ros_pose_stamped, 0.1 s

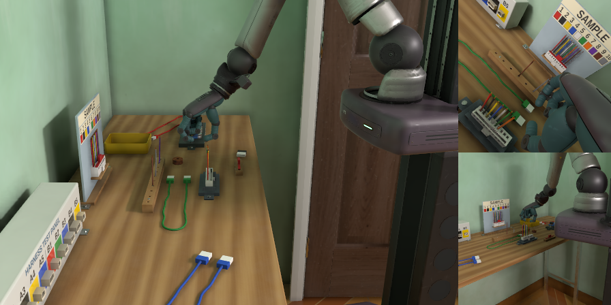R 476 -189 107, 5 8 -100, 99 9 6, 13, tips 17 27 107, 17 67 108, 7 44 71, -10 40 61, -22 40 56. Base. Camera 689 1033 548, -22 -91 -35, -97 23 1
pose: {position: {x: 0.4763, y: -0.1892, z: 0.1071}, orientation: {x: -0.674, y: -0.737, z: -0.045, w: 0.007}}
gripper: {position: 0.0132}
thumb: {thumb_x: 0.0174, thumb_y: 0.0271, thumb_z: 0.1067}
index: {index_x: 0.0172, index_y: 0.0671, index_z: 0.1077}
middle: {middle_x: 0.0066, middle_y: 0.0435, middle_z: 0.0714}
ring: {ring_x: -0.0098, ring_y: 0.0401, ring_z: 0.0613}
little: {little_x: -0.0218, little_y: 0.0396, little_z: 0.0561}
base: {forward: 0.0000, left: 0.0000, turn_left: 0.000}

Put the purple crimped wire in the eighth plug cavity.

pose: {position: {x: 0.5225, y: -0.2372, z: 0.1143}, orientation: {x: -0.675, y: -0.738, z: -0.023, w: 0.005}}
thumb: {thumb_x: 0.0173, thumb_y: 0.0273, thumb_z: 0.1065}
index: {index_x: 0.0172, index_y: 0.0671, index_z: 0.1073}
middle: {middle_x: 0.0066, middle_y: 0.0438, middle_z: 0.0734}
ring: {ring_x: -0.0099, ring_y: 0.0406, ring_z: 0.0656}
little: {little_x: -0.0216, little_y: 0.0396, little_z: 0.0579}
base: {forward: -0.0002, left: 0.0001, turn_left: 0.000}
